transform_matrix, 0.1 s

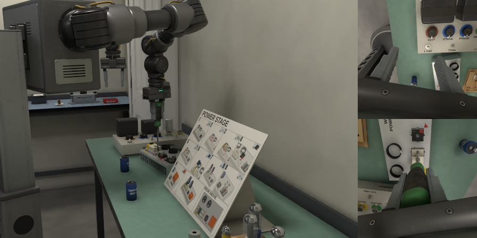R 458 -26 203, 0 0 -100, -100 -4 0, 29. L 438 272 312, 0 0 -100, 82 -57 0, 60. Base. Camera -441 -1248 490, 63 76 -19, 77 -64 -1
right matrix: 0.041 -0.999 0.002 0.458 -0.999 -0.041 0.003 -0.026 -0.003 -0.002 -1.000 0.203; gripper: 0.029
left matrix: 0.572 0.820 0.002 0.438 0.820 -0.572 0.001 0.272 0.002 0.001 -1.000 0.312; gripper: 0.060
base: 0.000 0.000 0.000

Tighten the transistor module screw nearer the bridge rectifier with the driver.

right matrix: 0.557 -0.831 0.000 0.458 -0.831 -0.557 0.003 -0.026 -0.003 -0.002 -1.000 0.203; gripper: 0.000
left matrix: 0.572 0.821 0.002 0.438 0.821 -0.572 0.001 0.271 0.002 0.001 -1.000 0.311
